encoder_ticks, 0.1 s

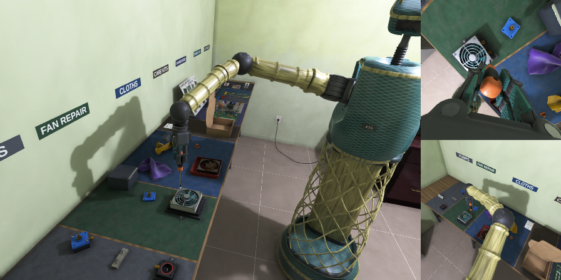R joints 113 58 45 69 -68 -71 -148, 817 -655 238, 0 0 -100, -49 -87 -1, 31. Torso joints 820. Base. Camera 1503 0 858, -71 -51 -48, -61 79 6
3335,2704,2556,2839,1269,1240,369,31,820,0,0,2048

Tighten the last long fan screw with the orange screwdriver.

3337,2707,2554,2843,1267,1241,371,0,820,0,0,2048
